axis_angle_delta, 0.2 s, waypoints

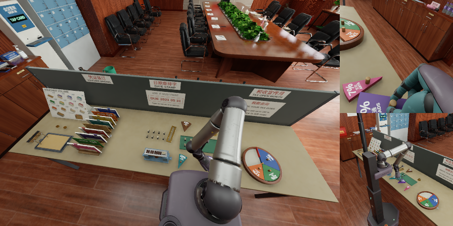R 286 -89 892, 18 -34 -92, -71 -69 11, 2, tips 15 32 124, 16 55 126, 6 45 63, -10 43 56, -22 41 51. Base. Head 8 51. Camera 20 169 1756, 62 8 -78, 14 -99 0

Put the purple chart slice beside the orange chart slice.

position: 0.0 -0.1 0.0; rotation: -0.16 -0.42 -0.89 0.7; gripper: 0.0; thumb: 0.1 1.3 -0.4; index: 0.2 -1.4 -0.5; middle: 0.0 0.0 0.1; ring: 0.0 0.0 0.0; little: 0.0 0.0 0.0
base: -3.6 -7.7 -0.2
head: -0.1 0.0
